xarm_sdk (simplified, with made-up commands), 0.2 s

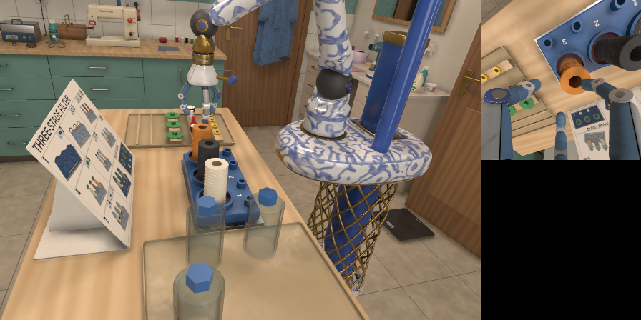R 481 -17 187, 0 0 -100, 85 53 0, 72, tips 0 -44 146, 38 22 146, -38 22 146. Base. Camera 649 897 552, -28 -83 -49, -96 27 9
arm.set_servo_cartesian([480.7, -17.1, 187.5, -179.9, 0.2, 121.9])
arm.set_gripper_position(428)
arm.move_thumb(0.0, -43.7, 146.4)
arm.move_index(38.1, 22.0, 146.4)
arm.move_middle(-37.8, 21.7, 146.4)
base.move(0.0, 0.0, 0.0)

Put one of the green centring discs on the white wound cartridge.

arm.set_servo_cartesian([486.3, -34.3, 186.8, -179.9, 0.2, 121.9])
arm.set_gripper_position(402)
arm.move_thumb(0.0, -39.7, 146.3)
arm.move_index(34.6, 19.5, 146.4)
arm.move_middle(-34.3, 19.8, 146.4)
base.move(0.0, 0.1, 0.0)
